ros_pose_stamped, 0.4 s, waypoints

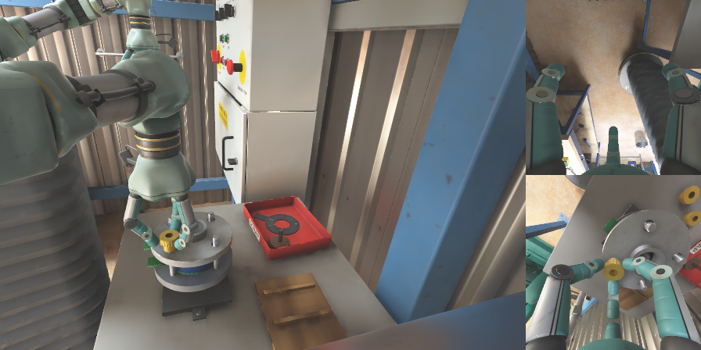R 319 -392 162, 0 0 -100, 99 -12 0, 32, tips 0 -24 146, 21 12 147, -21 12 146. L 438 220 329, 0 0 -100, 21 -98 0, 142, tips 0 82 147, 71 -41 147, -71 -41 147. Base. Camera 235 -782 462, 51 74 -43, 84 -54 5
right_pose: {position: {x: 0.3187, y: -0.3916, z: 0.1624}, orientation: {x: -0.748, y: -0.664, z: 0.001, w: 0.001}}
right_gripper: {position: 0.0323}
right_thumb: {thumb_x: 0.0000, thumb_y: -0.0239, thumb_z: 0.1464}
right_index: {index_x: 0.0206, index_y: 0.0119, index_z: 0.1468}
right_middle: {middle_x: -0.0213, middle_y: 0.0124, middle_z: 0.1463}
left_pose: {position: {x: 0.4385, y: 0.2205, z: 0.3291}, orientation: {x: -0.994, y: -0.106, z: 0.000, w: 0.000}}
left_gripper: {position: 0.1421}
left_thumb: {thumb_x: 0.0000, thumb_y: 0.0820, thumb_z: 0.1466}
left_index: {index_x: 0.0711, index_y: -0.0410, index_z: 0.1465}
left_middle: {middle_x: -0.0711, middle_y: -0.0410, middle_z: 0.1465}
base: {forward: 0.0000, left: 0.0000, turn_left: 0.000}

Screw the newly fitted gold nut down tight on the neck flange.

right_pose: {position: {x: 0.3188, y: -0.3911, z: 0.1629}, orientation: {x: -0.921, y: -0.390, z: 0.001, w: 0.002}}
right_gripper: {position: 0.0142}
right_thumb: {thumb_x: 0.0000, thumb_y: -0.0217, thumb_z: 0.1464}
right_index: {index_x: 0.0164, index_y: 0.0094, index_z: 0.1457}
right_middle: {middle_x: -0.0165, middle_y: 0.0100, middle_z: 0.1463}
left_pose: {position: {x: 0.4384, y: 0.2205, z: 0.3291}, orientation: {x: -0.994, y: -0.106, z: 0.000, w: -0.001}}
base: {forward: -0.0001, left: 0.0000, turn_left: 0.000}
